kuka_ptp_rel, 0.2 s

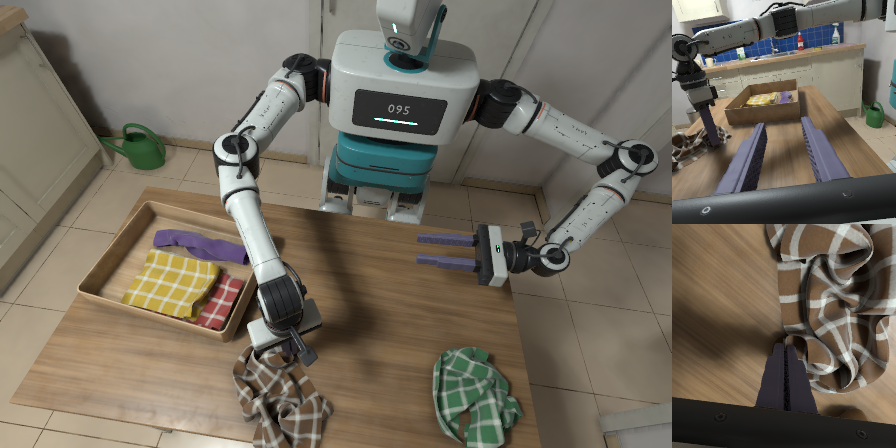R joints 89 17 -97 50 -85 83 1, 614 -163 30, 1 1 -100, 54 -84 -1, 3. L joints 81 69 -101 108 -5 50 -107, 396 95 171, -3 -99 -14, -100 3 0, 45. Torso joints 305. Base. Camera 829 -77 800, -59 -3 -80, -14 99 6

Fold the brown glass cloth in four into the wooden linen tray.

R: PTP_REL {A1 2.27, A2 1.29, A3 1.33, A4 2.78, A5 1.25, A6 2.14, A7 -0.79}
R: GRIP(0.0)
L: PTP_REL {A1 -0.05, A2 -0.11, A3 0.00, A4 -0.18, A5 0.04, A6 0.07, A7 -0.02}
